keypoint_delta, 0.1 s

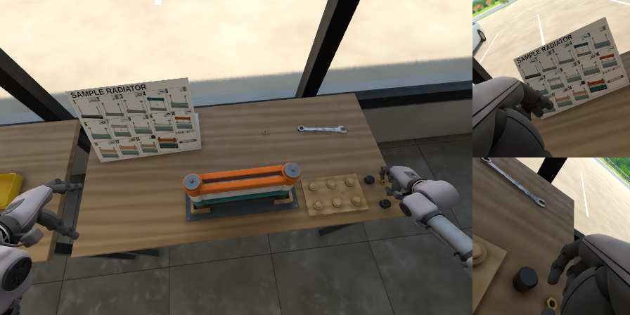R 560 823 287, 0 100 0, 7 0 100, 15, tips 16 25 108, 23 68 110, 5 43 74, -11 40 66, -27 38 60. L -382 538 123, 19 98 6, 30 0 -95, 96, tips 15 12 123, 26 -105 124, 5 -106 125, -16 -106 122, -40 -102 103. Base. Head -17 64. Camera 873, 0 90 44, 100 0 0

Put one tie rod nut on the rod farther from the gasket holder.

R506506495502500505503500495t500500500i500500500m500499500r500500500l500500500 L500500500 B500500500 E500500
